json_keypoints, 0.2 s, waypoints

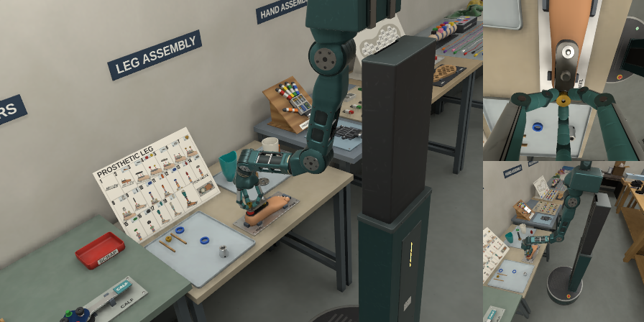R 454 52 102, 0 1 -100, -90 44 1, 19, tips 0 -17 152, 15 9 151, -16 9 151. Base. Camera -624 991 1119, 66 -57 -50, -71 -70 -14
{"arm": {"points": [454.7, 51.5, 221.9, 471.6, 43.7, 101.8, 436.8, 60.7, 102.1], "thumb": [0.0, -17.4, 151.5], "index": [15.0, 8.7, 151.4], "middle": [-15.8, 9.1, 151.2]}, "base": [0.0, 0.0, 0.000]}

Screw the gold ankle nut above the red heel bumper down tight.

{"arm": {"points": [454.3, 52.4, 222.2, 461.6, 42.5, 102.2, 446.6, 62.0, 102.2], "thumb": [0.0, -1.4, 143.5], "index": [-4.0, -2.3, 139.4], "middle": [3.2, -1.9, 139.2]}}
